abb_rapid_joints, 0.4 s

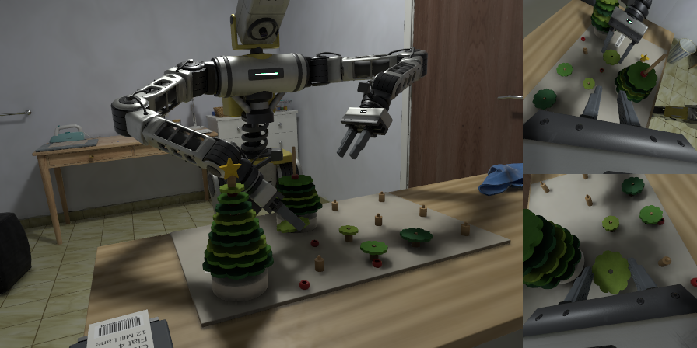R joints 69 45 -90 81 -63 47 -70, 510 -124 74, 10 67 -73, 99 -9 6, 63. L joints 91 48 -101 108 -74 37 -26, 462 57 196, 18 -68 -71, -97 -26 0, 29. Torso joints 423. Base. Camera 1219 -460 377, -91 34 -24, 37 93 -6
T_ROB_R: MoveAbsJ [68.8,44.6,-89.8,80.5,-62.6,46.9,-69.8], vmax, fine, tool0;
T_ROB_R: g_MoveTo 63.4;
T_ROB_L: MoveAbsJ [90.9,48.4,-101.4,107.6,-74.3,37.1,-26.1], vmax, fine, tool0;
T_ROB_L: g_MoveTo 28.6;
Set_torso [423.3];
Set_base [0.0,0.0,0.0];

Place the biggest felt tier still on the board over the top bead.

T_ROB_R: MoveAbsJ [81.4,56.3,-92.3,98.8,-65.7,54.4,-56.7], vmax, fine, tool0;
T_ROB_R: g_MoveTo 61.9;
